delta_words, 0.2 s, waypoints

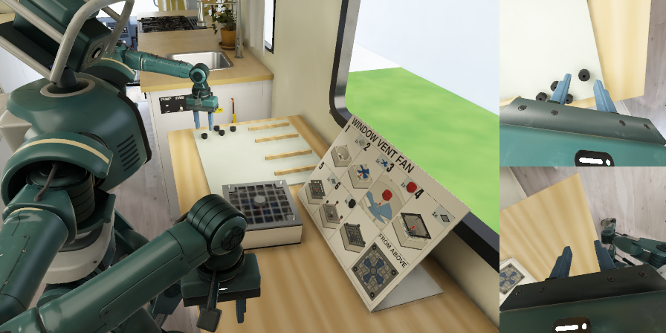R -42 514 323, 0 100 2, -99 0 -15, 43. L -176 617 1186, 1 100 -1, -97 1 25, 43. Base. Camera 1543, 0 56 83, 100 0 0

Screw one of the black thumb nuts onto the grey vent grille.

R down 1 L left 2 down 1 away 5 tipaway 0
